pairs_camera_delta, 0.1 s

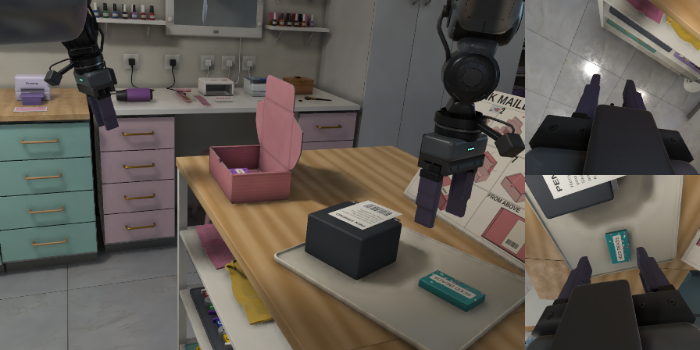R 273 57 738, -6 94 33, 80 -15 58, 70. L -358 -122 1112, 16 88 44, 64 25 -73, 37. Base. Camera 1276, 6 -94 -33

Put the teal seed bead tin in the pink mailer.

R: position x=+28 y=+26 z=-15 rotation rx=+0.3 ry=-0.8 rz=-0.8 | L: position x=+0 y=+0 z=+0 | base forward=+0 left=+0 turn_left=+0.0
